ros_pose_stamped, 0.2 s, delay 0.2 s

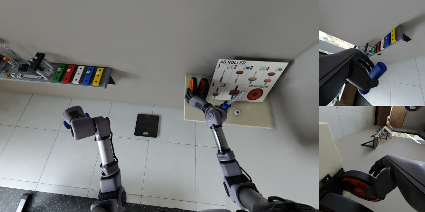R 544 -293 125, 84 -23 -50, 27 96 0, 44, tips 15 17 125, 23 76 126, 5 76 125, -13 77 122, -34 77 110. L 464 369 247, 1 45 -89, -93 -33 -18, 26, tips 15 -27 124, 22 -67 125, 5 -67 126, -12 -43 56, -28 -40 51. Base. Camera 216 -9 879, 37 -6 -93, -17 -99 0
right_pose: {position: {x: 0.5441, y: -0.2934, z: 0.1245}, orientation: {x: 0.118, y: 0.858, z: -0.066, w: 0.496}}
right_gripper: {position: 0.0437}
right_thumb: {thumb_x: 0.0153, thumb_y: 0.0175, thumb_z: 0.1245}
right_index: {index_x: 0.0231, index_y: 0.0760, index_z: 0.1257}
right_middle: {middle_x: 0.0050, middle_y: 0.0764, middle_z: 0.1248}
right_ring: {ring_x: -0.0134, ring_y: 0.0767, ring_z: 0.1218}
right_little: {little_x: -0.0344, little_y: 0.0772, little_z: 0.1095}
left_pose: {position: {x: 0.4637, y: 0.3687, z: 0.2468}, orientation: {x: -0.808, y: 0.543, z: 0.123, w: 0.194}}
left_gripper: {position: 0.0257}
left_thumb: {thumb_x: 0.0146, thumb_y: -0.0265, thumb_z: 0.1243}
left_index: {index_x: 0.0223, index_y: -0.0673, index_z: 0.1250}
left_middle: {middle_x: 0.0050, middle_y: -0.0672, middle_z: 0.1256}
left_ring: {ring_x: -0.0118, ring_y: -0.0427, ring_z: 0.0560}
left_little: {little_x: -0.0277, little_y: -0.0402, little_z: 0.0510}
base: {forward: 0.0000, left: 0.0000, turn_left: 0.000}

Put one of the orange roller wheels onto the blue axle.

right_pose: {position: {x: 0.5438, y: -0.2931, z: 0.1249}, orientation: {x: 0.118, y: 0.859, z: -0.065, w: 0.494}}
right_gripper: {position: 0.0287}
right_thumb: {thumb_x: 0.0153, thumb_y: 0.0263, thumb_z: 0.1245}
right_index: {index_x: 0.0221, index_y: 0.0661, index_z: 0.1257}
right_middle: {middle_x: 0.0050, middle_y: 0.0686, middle_z: 0.1255}
right_ring: {ring_x: -0.0124, ring_y: 0.0678, ring_z: 0.1218}
right_little: {little_x: -0.0328, little_y: 0.0693, little_z: 0.1095}
left_pose: {position: {x: 0.4637, y: 0.3688, z: 0.2470}, orientation: {x: -0.808, y: 0.543, z: 0.123, w: 0.194}}
left_gripper: {position: 0.0110}
left_thumb: {thumb_x: 0.0163, thumb_y: -0.0457, thumb_z: 0.1191}
left_index: {index_x: 0.0214, index_y: -0.0571, index_z: 0.1222}
left_middle: {middle_x: 0.0050, middle_y: -0.0572, middle_z: 0.1221}
left_ring: {ring_x: -0.0116, ring_y: -0.0419, ring_z: 0.0556}
left_little: {little_x: -0.0275, little_y: -0.0402, little_z: 0.0509}
